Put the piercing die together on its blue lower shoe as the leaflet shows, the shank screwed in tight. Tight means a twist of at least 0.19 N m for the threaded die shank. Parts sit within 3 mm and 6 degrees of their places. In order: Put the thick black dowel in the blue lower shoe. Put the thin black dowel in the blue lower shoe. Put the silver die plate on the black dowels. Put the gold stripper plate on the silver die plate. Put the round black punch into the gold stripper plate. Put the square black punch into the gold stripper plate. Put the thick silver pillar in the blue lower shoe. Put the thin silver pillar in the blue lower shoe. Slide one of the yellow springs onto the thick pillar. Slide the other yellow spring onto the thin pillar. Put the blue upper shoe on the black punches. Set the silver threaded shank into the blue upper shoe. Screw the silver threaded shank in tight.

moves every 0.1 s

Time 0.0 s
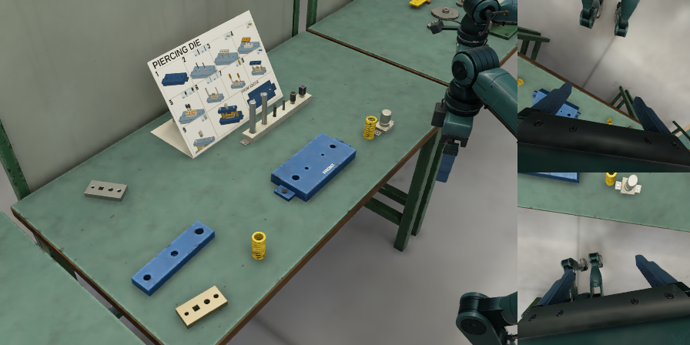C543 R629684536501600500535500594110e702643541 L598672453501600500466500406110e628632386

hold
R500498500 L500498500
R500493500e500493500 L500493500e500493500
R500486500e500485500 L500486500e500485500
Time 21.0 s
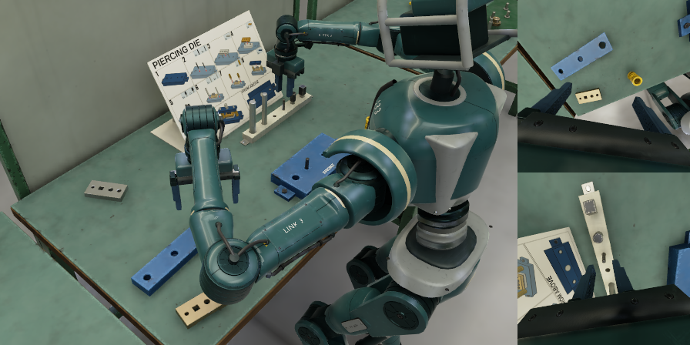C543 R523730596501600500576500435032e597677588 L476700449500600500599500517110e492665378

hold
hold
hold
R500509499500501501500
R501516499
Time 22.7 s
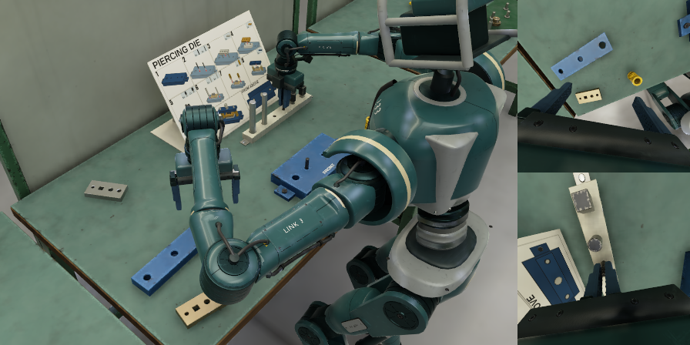C543 R523742596500600500575500434008e598682587 L476700449500600500599500517110e492665378

hold
R500498500
R500488499
R502477496
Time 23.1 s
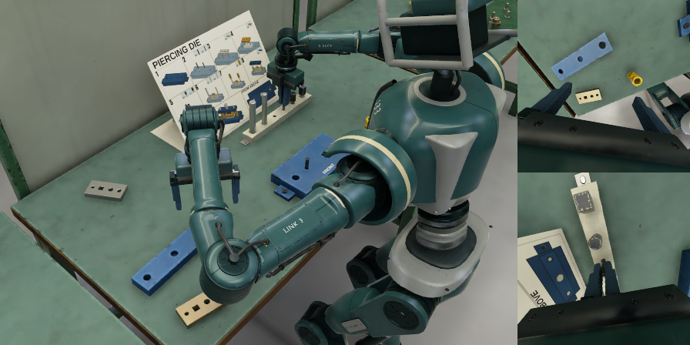C543 R523740595500600500575500434007e598681588 L476700449500600500599500517110e492665378

R508475482
R515480466
R520485456
R522489452
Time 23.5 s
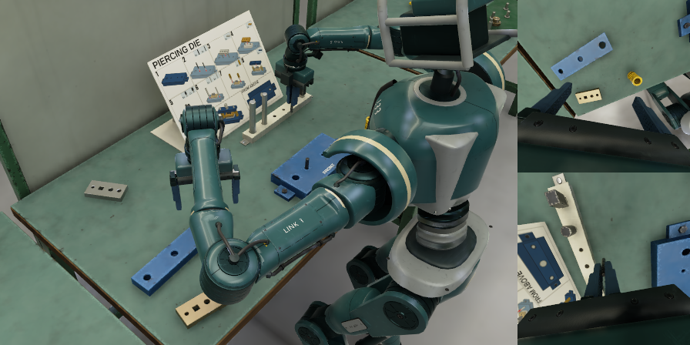C543 R530730580499600501575501434007e604679590 L476700449500600500599500517110e492665378

R523492450
R523492449
R523492449
R523492449
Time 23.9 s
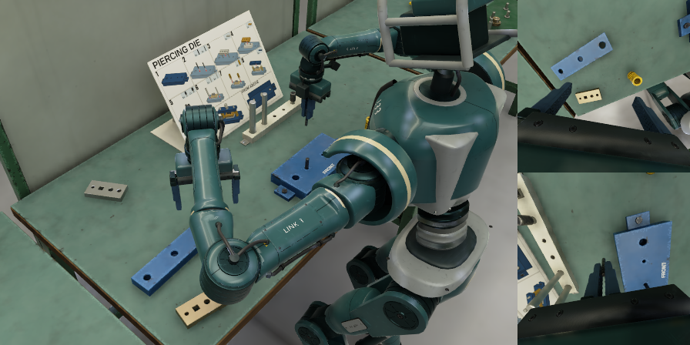C543 R540726559499600501575501434007e608679591 L476700449500600500599500517110e492665378

R522494449
R522497450
R517505460
R512512473
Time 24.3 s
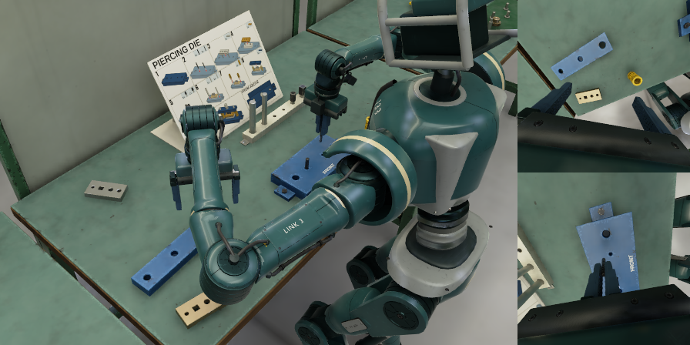C543 R547726541499600501575501434007e604681590 L476700449500600500599500517110e492665378

R506510486
R502504495
hold
R500501499
